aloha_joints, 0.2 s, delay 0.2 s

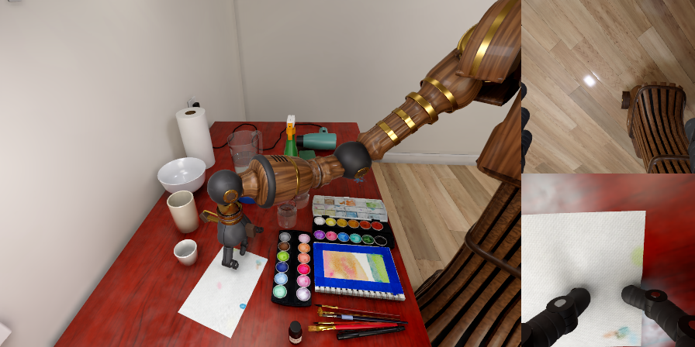R joints 39 22 61 -161 102 -42, 635 -438 767, 0 2 -100, -85 -52 -1, 25, tips 0 -24 144, 23 100 131, 0 19 146, -23 100 131. L joints -10 141 121 -47 57 -68, 435 370 1070, 0 0 -100, 0 -100 0, 126, tips 0 76 145, 23 -74 147, 0 -74 147, -23 -74 147. Torso joints 689. Camera 806 -41 1338, -45 -68 -58, -81 58 -6
[-0.178, 2.463, 2.103, -0.824, 0.999, -1.183, 1.00, 0.000, 0.076, 0.145, 0.023, -0.074, 0.147, 0.000, -0.074, 0.147, -0.023, -0.074, 0.147, 0.676, 0.386, 1.064, -2.812, 1.775, -0.734, 0.20, 0.000, -0.024, 0.144, 0.023, 0.100, 0.131, 0.000, 0.019, 0.146, -0.023, 0.100, 0.131, 0.689]

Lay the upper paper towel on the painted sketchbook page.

[-0.181, 2.470, 2.101, -0.817, 0.996, -1.187, 1.00, 0.000, 0.076, 0.145, 0.023, -0.074, 0.147, 0.000, -0.074, 0.147, -0.023, -0.074, 0.147, 0.663, 0.393, 1.071, -2.814, 1.780, -0.736, 0.30, 0.000, -0.025, 0.145, 0.023, 0.103, 0.128, 0.000, 0.031, 0.149, -0.023, 0.103, 0.128, 0.688]
